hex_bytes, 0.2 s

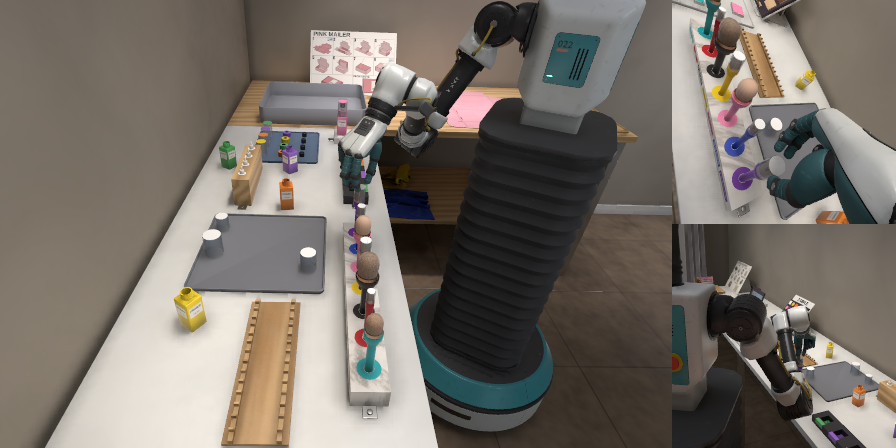R 72 439 800, 0 100 0, -70 0 -71, 28, tips 15 25 125, 24 69 125, 7 68 125, -10 40 66, -21 39 60. Base. Camera 620, 2 57 82, 100 -3 0

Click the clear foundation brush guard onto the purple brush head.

800800800800800800EA67FD893800800775801800774800800800800800800800800800800
